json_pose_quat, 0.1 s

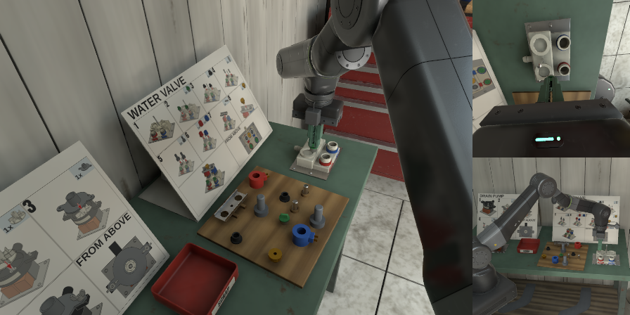R 690 -246 86, 0 0 -100, -82 -57 0, 4. Camera 137 208 596, 73 -30 -62, -44 -90 -7
{"arm": {"position": [0.690, -0.246, 0.086], "rotation": [0.002, -0.885, 0.465, -0.001], "gripper": 0.004}}

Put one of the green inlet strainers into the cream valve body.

{"arm": {"position": [0.697, -0.296, 0.091], "rotation": [-0.001, -0.884, 0.467, -0.002], "gripper": 0.000}}
